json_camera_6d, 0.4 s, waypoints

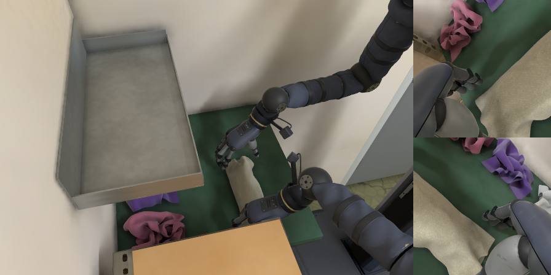R 102 70 965, 3 70 72, -94 27 -22, 96, tips 15 -12 123, 21 104 125, 4 106 125, -13 107 122, -28 104 102. L 134 234 827, 1 72 70, 100 -4 2, 93, tips 15 7 124, 21 -101 126, 4 -102 125, -13 -102 122, -28 -101 104. Camera 818, -1 -64 -76
{"right": {"position": [0.102, 0.070, 0.965], "rotation": [0.341, 0.667, -0.662, -0.940, 0.265, -0.217], "gripper": 0.096, "thumb": [0.015, -0.012, 0.123], "index": [0.021, 0.104, 0.125], "middle": [0.004, 0.106, 0.125], "ring": [-0.013, 0.107, 0.122], "little": [-0.028, 0.104, 0.102]}, "left": {"position": [0.134, 0.234, 0.827], "rotation": [-0.044, -0.697, 0.716, 0.999, -0.039, 0.023], "gripper": 0.093, "thumb": [0.015, 0.007, 0.124], "index": [0.021, -0.101, 0.126], "middle": [0.004, -0.102, 0.125], "ring": [-0.013, -0.102, 0.122], "little": [-0.028, -0.101, 0.104]}}

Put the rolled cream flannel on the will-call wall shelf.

{"right": {"position": [0.104, 0.079, 0.976], "rotation": [0.318, 0.675, -0.666, -0.948, 0.248, -0.201], "gripper": 0.096, "thumb": [0.015, -0.012, 0.124], "index": [0.021, 0.106, 0.125], "middle": [0.004, 0.105, 0.125], "ring": [-0.013, 0.107, 0.122], "little": [-0.028, 0.104, 0.102]}, "left": {"position": [0.134, 0.244, 0.837], "rotation": [-0.056, -0.697, 0.715, 0.998, -0.049, 0.031], "gripper": 0.092, "thumb": [0.015, 0.007, 0.124], "index": [0.021, -0.101, 0.126], "middle": [0.004, -0.100, 0.125], "ring": [-0.013, -0.101, 0.122], "little": [-0.028, -0.102, 0.104]}}
